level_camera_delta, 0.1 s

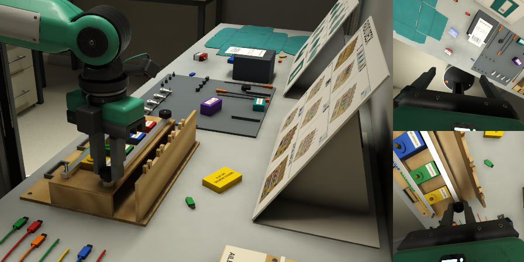R -125 353 596, 0 100 0, 87 0 -49, 24. L 35 113 1409, 0 100 0, 0 0 -100, 110. Base. Camera 431, 1 43 90, 100 -3 0

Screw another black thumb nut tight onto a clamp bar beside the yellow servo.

R501500499499560500494 L500500500 B500500500
